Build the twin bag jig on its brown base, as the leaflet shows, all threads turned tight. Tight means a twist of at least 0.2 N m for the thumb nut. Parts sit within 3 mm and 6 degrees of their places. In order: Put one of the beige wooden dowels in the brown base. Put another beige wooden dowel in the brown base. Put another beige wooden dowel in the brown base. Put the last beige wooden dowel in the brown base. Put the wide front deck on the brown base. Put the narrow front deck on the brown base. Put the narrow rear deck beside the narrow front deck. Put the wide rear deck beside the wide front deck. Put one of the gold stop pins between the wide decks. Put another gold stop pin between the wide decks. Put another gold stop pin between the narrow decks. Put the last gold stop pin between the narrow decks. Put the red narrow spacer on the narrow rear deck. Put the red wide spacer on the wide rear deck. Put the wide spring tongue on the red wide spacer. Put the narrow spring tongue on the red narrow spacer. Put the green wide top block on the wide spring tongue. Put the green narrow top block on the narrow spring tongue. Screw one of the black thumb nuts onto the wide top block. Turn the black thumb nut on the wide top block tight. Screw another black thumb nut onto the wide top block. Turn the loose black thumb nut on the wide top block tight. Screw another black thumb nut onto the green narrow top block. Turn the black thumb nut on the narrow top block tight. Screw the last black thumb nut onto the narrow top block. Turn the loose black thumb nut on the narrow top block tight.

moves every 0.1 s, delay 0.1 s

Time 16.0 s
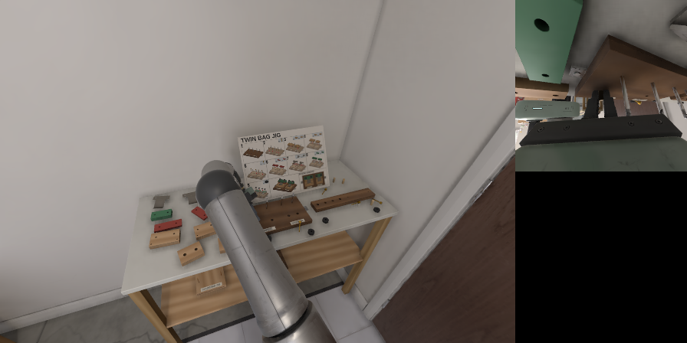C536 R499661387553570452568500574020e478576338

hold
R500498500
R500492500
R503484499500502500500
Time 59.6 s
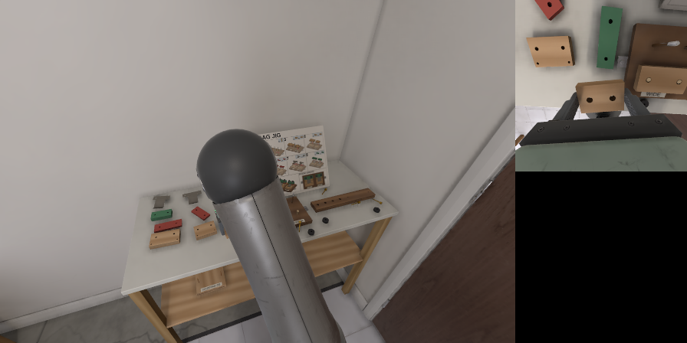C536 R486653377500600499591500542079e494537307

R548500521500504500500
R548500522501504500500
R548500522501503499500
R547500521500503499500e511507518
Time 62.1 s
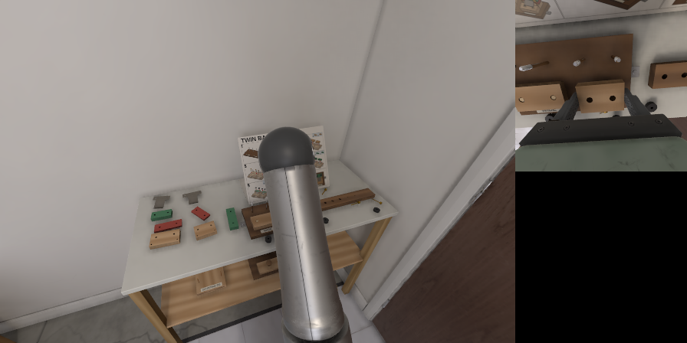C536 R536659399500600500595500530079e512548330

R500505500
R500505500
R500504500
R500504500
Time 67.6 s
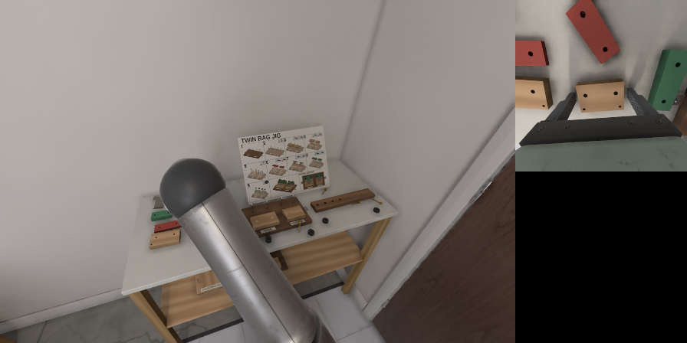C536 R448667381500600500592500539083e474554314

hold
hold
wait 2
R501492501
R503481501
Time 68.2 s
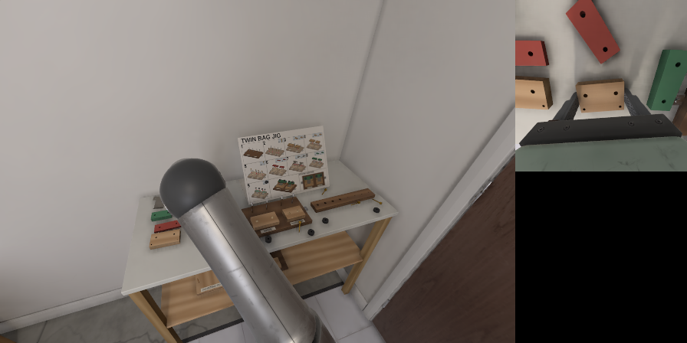C536 R448667381500600500592500539079e474553314

R511469504
R519461507
R530463511499501500500
R538470514499502500500
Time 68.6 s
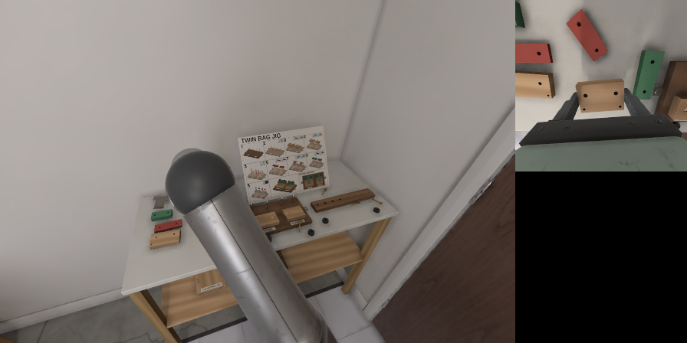C536 R455652384500600500592500539079e482546311

R544478517500502500500
R546485518
R548492518500502499500e515498508
R549496518e514500510
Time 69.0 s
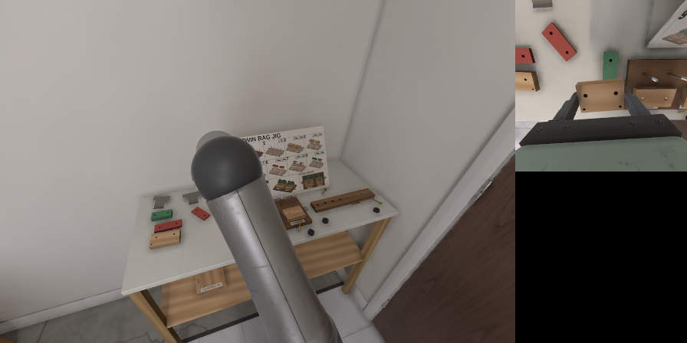C536 R477643392500600500593500536079e490542313

R549498518500502500500e516501512
R550499519500502500500e516503514
R550500519500502500500
R550500519501502500500
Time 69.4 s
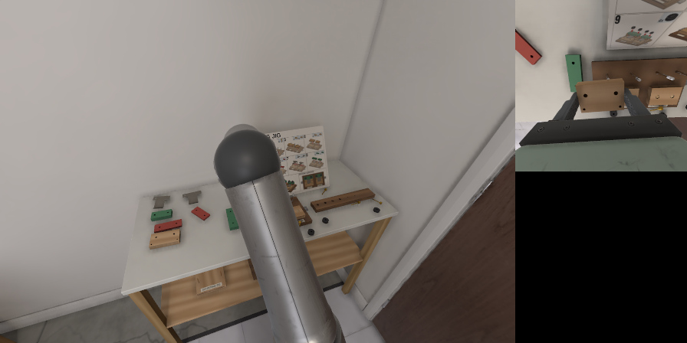C536 R500643400500600500594500533079e498543320

R550500518501502500500
R549500518500502500500
R549501518
R546501517500502499500
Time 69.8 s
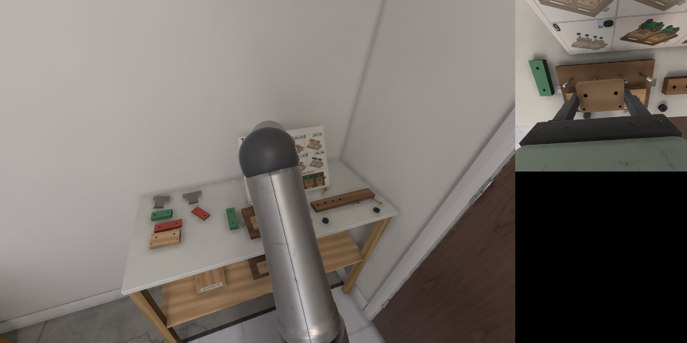C536 R522643408500600500595500531079e507547327

R534502513
R520504508
R509503503
R502501501
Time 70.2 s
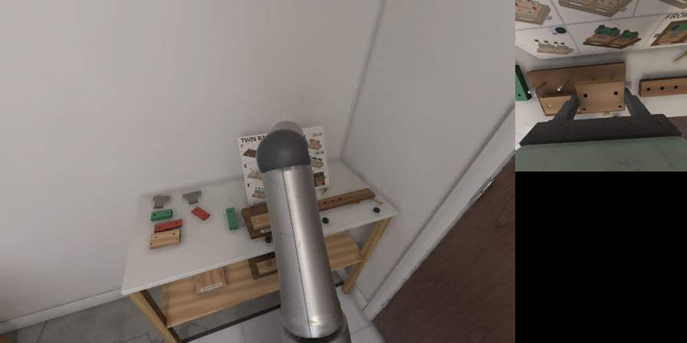C536 R532644412500600500596500529079e511550332

hold
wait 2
R500501500
R500502500
R500504500
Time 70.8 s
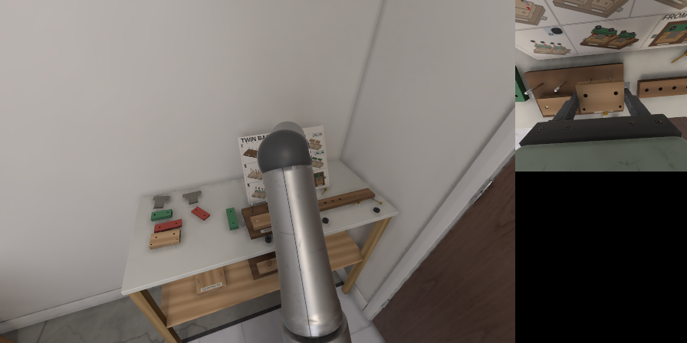C536 R532645412501600500596499529079e511550332

R499505500
R499505500
R500505501
R500505501
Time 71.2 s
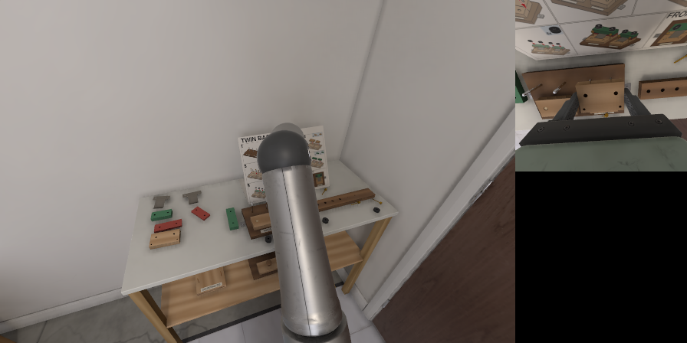C536 R532647412501600500596499529079e511551333

R500505500
R500505499
R500505500e497503502
R500505500e497503502
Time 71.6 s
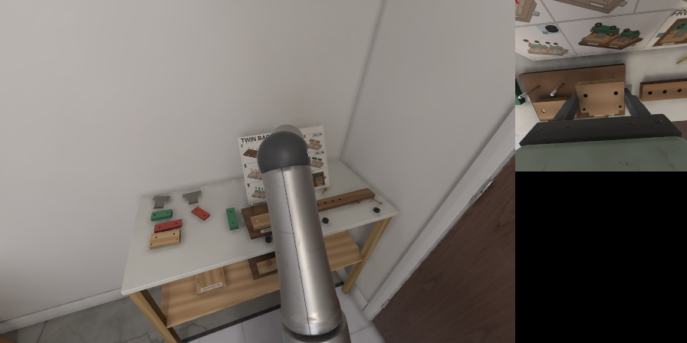C536 R532649412500600500596500529079e511552334

R500505500e499502502
R500505500e500501502
R500505500e500502502
R500505500e499502502
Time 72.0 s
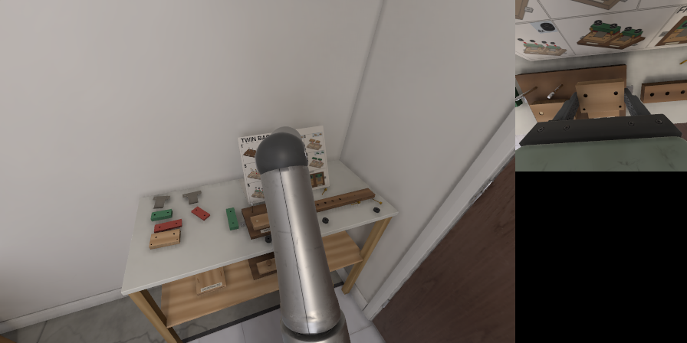C536 R532652412500600500596499529079e510552334

R500505500
R500505500
R500505500
R500505500
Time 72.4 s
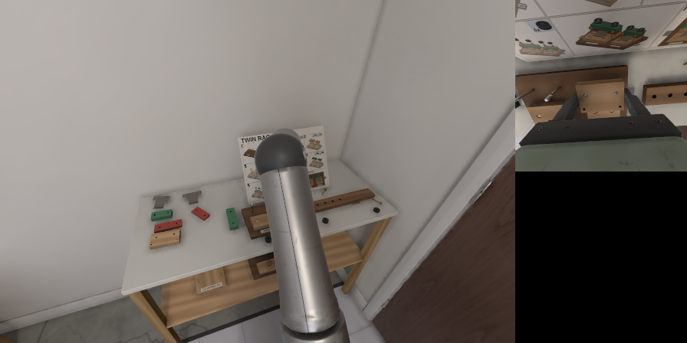C536 R532654412500600500596499529079e510553335

R500505500
R500505500
R500505500
R500505500
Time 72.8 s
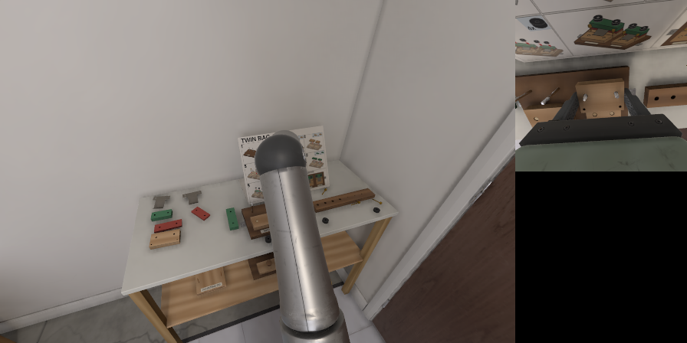C536 R532656412501600500596499529079e510554336

R500505500
R500505500
R500505500
R500506500
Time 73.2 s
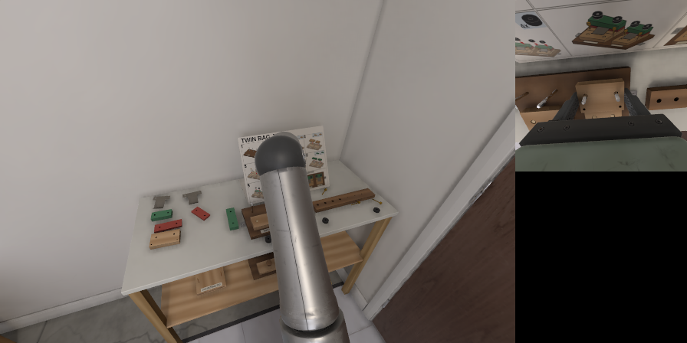C536 R532658412501600500596499529079e510555337

R500506500
R500505500
R500504500
R500505500
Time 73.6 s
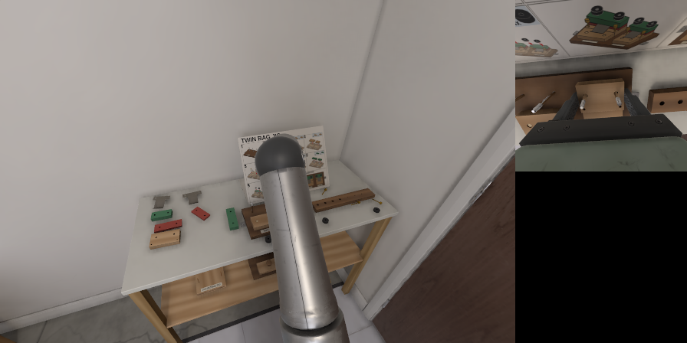C536 R532661412501600500596499529079e510556338

R500505500
R500504500
R500502500
R500502500500500500500
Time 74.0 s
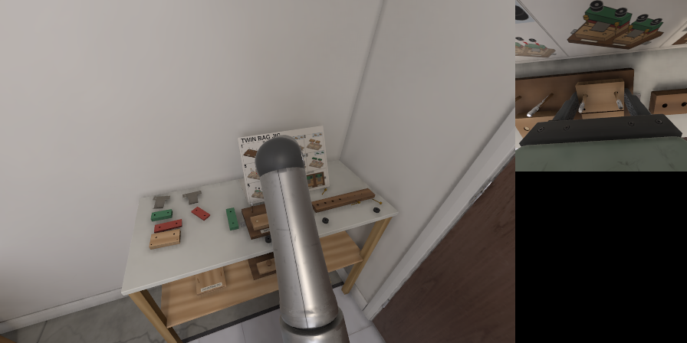C536 R532663412500600500596500529079e510557338

hold
hold
R500500500
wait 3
R500500500500500500511
hold
hold
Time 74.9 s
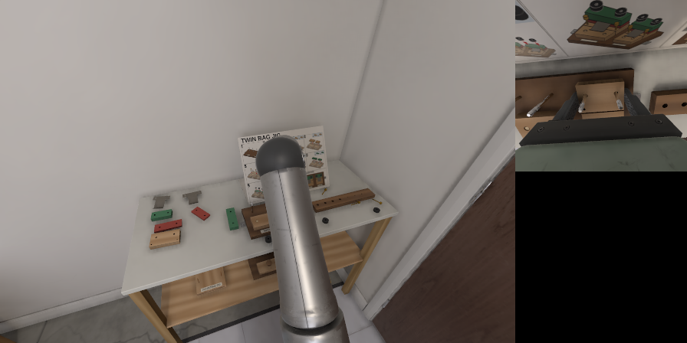C536 R532663412500600500596500529090e510557338

hold
R500498500
R500492500
R498486498
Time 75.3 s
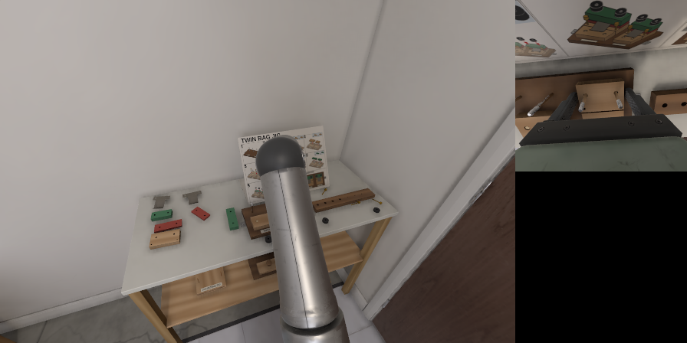C536 R532660412500600500596500529090e510556338

R494481493
R486482486
R474489476
R462496471
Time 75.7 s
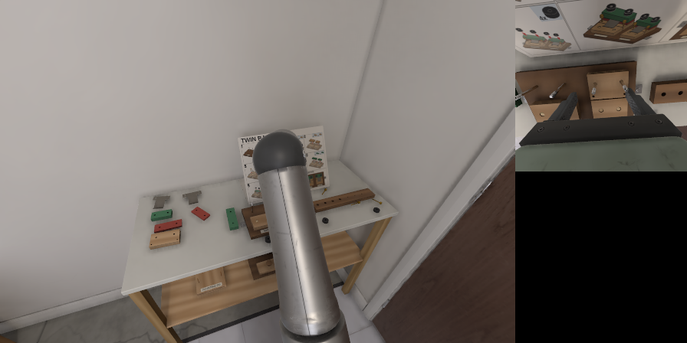C536 R526654406500600501596500529090e507549330

R455499474
R452500479499501500500
R450500484
R448500486e476499486
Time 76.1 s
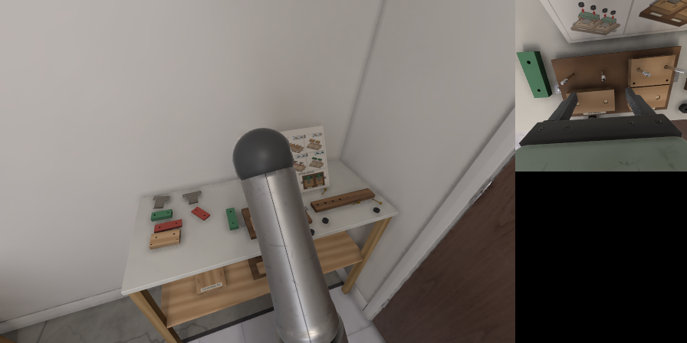C536 R501654396500600500596500529090e499545322

R448500488500501500500
R447500489
R448500490
R448501489500500500520
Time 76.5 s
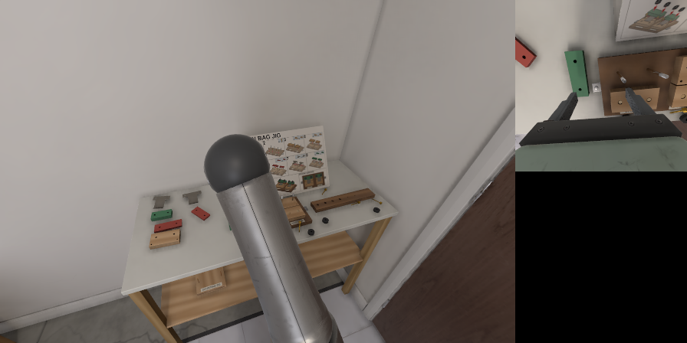C536 R478654391500600500596500528090e489545316

R448501488500501500500
R448500487
R448500486
R448500486500501501500e477508490
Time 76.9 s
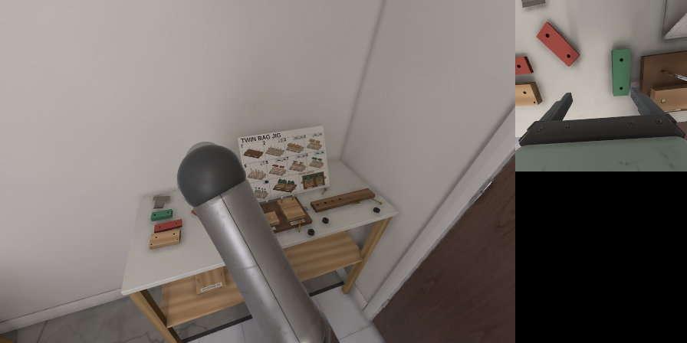C536 R454654385500600500596500526110e480548312

R449500485
R449500484500501500500
R449500484
R449502484500501500500
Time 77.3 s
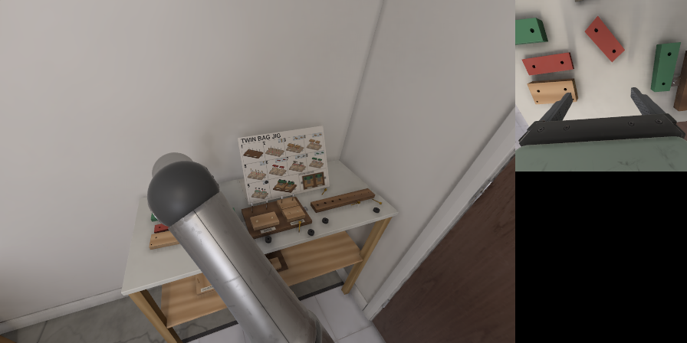C536 R434654379500600500597500525110e470553308

R451504484
R455507485
R467510488500501501500
R479509493
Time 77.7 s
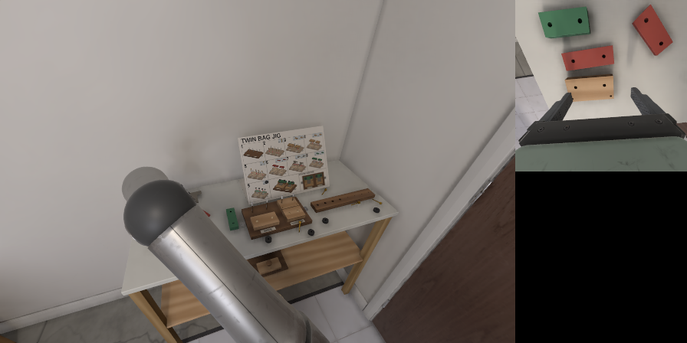C536 R414658372500600500597500523110e461559306

R491505497
hold
hold
hold
R500505500
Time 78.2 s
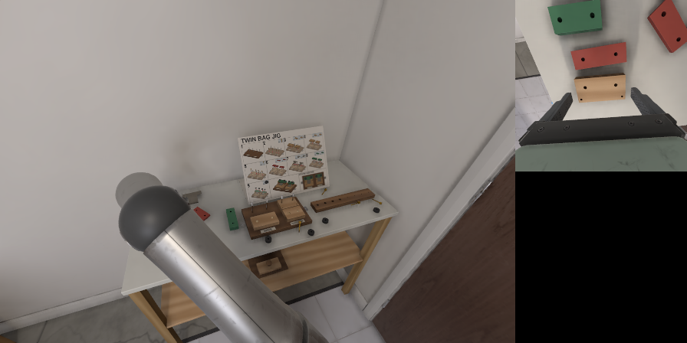C536 R413658372500600500597500523110e460560305

R500511500
R500517500e493509500
R500518500e493510501
R499514499
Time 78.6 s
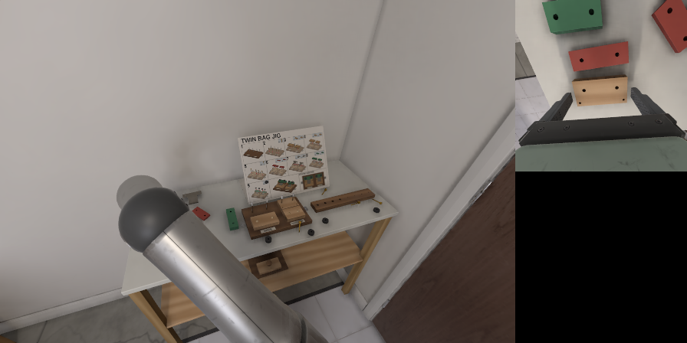C536 R413664372500600500597500523110e458564306

R500508500
R500504500
hold
hold
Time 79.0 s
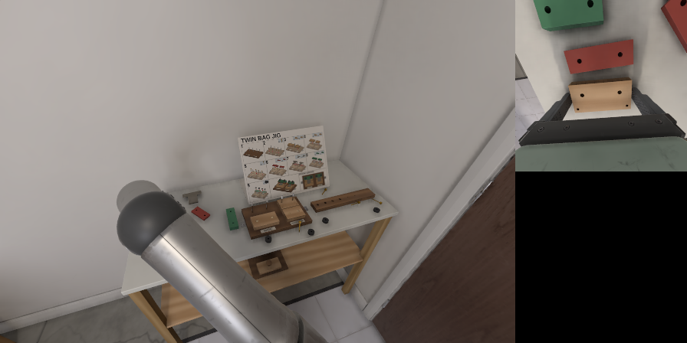C536 R413667372500600500597500523110e458564306

R500500500500500500482
hold
hold
hold
